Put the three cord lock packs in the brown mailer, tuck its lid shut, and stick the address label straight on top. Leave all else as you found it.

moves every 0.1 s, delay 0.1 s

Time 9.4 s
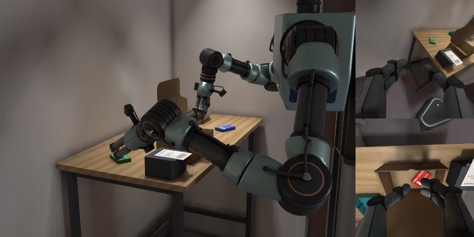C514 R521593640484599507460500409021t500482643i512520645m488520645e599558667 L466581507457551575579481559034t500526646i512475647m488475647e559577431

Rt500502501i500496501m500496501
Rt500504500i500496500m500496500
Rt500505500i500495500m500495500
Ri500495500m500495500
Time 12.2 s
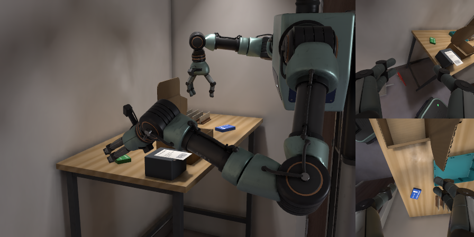C514 R526580697510599513418501558078t500452645i512547646m488547646e598529678 L465582507457551575579481559078t500548646i512453647m488453647e559577431

R525532541501513500500
R526532539501510500500
R527532539501507501500
R529534539501505501500
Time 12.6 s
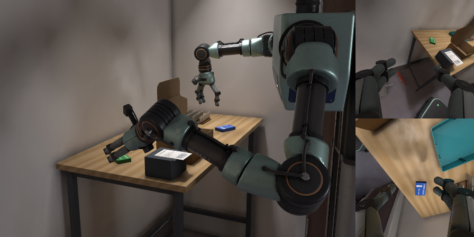C514 R536594716513599511434501575078t500452645i512547646m488547646e601526678 L466581507457551575579481559078t500548646i512453647m488453647e559577431

R528532537501503500500
R529531536
R527528532
R522522525501500500500
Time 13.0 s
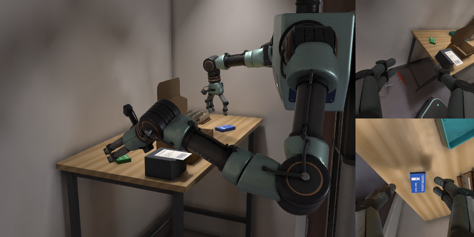C514 R548609733514599510438500579078t500452645i512547646m488547646e600537676 L466581507457551575579481559078t500548646i512453647m488453647e559577431

R514514515
R507505507
hold
R500498499
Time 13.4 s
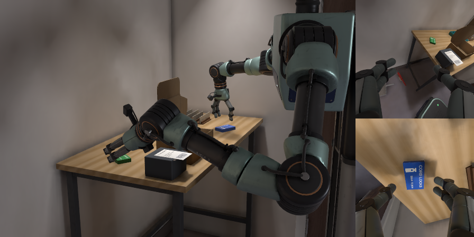C514 R555616741513599510439500579078t500452645i512547646m488547646e596543674 L465582507457551574579481559078t500548646i512453647m488453647e559577431

hold
hold
hold
hold
R501498498
